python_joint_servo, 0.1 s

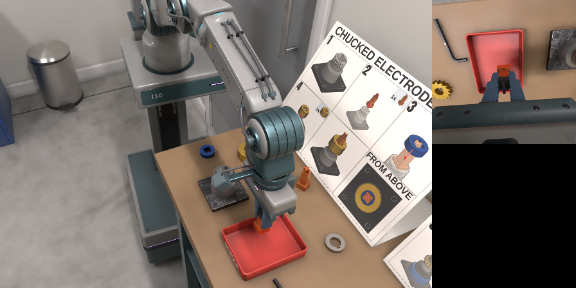R joints -1 57 5 47 -4 76 -91, 748 31 85, 0 0 -100, -100 -10 0, 16. Torso joints 529. Base. Camera 1122 -184 712, -67 22 -71, 31 95 -1
arm.servo_j([-0.009, 0.991, 0.088, 0.824, -0.074, 1.330, -1.593])
arm.gripper.move(0.016)
torso.move(0.529)
base.move(0.000, 0.000, 0.000)

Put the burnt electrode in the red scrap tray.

arm.servo_j([-0.008, 0.995, 0.089, 0.840, -0.075, 1.303, -1.593])
arm.gripper.move(0.007)
